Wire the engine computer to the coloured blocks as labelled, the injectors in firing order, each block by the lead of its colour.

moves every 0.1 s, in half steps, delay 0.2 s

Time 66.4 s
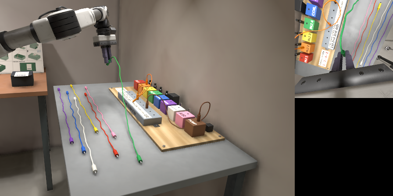C519 R456550534523596485444501417011e429503454

R532458479488470477500e493484479
R539470475490468476500
R545482474493468477500
R550502483495468478500
R553516493495466478500
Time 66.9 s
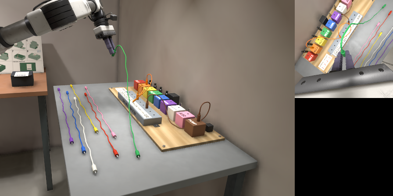C519 R464539528547587485469500405011e427498447

R551528503496466479500e511534465
R547532507499466480500
R542538512502464481500
R537538515502464481500
R531542513502464483500
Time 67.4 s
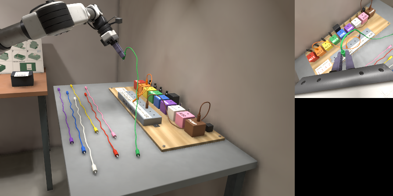C519 R477545528564577499498500400011e429505438

R529546512502462483500
R528558510503462485500
R527568513504466487500
R526586511504476491500
R521602510503486496500
